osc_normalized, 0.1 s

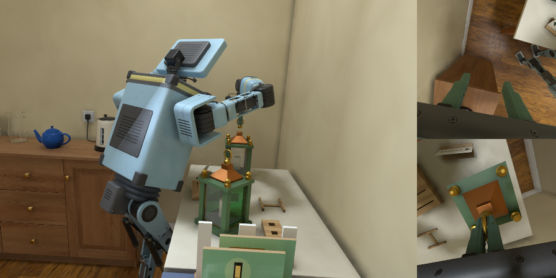R 530 -55 313, 0 0 -100, 82 57 0, 5. L 469 401 390, 0 0 -100, -70 -72 0, 55. Base. Camera -795 -1133 622, 69 69 -24, 71 -70 5

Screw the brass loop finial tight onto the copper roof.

[-0.002, 0.000, -0.002, 0.000, 0.000, 0.000, 0.99, 0.000, 0.000, 0.000, 0.000, 0.000, 0.000, 0.00, 0.000, 0.000, 0.000]
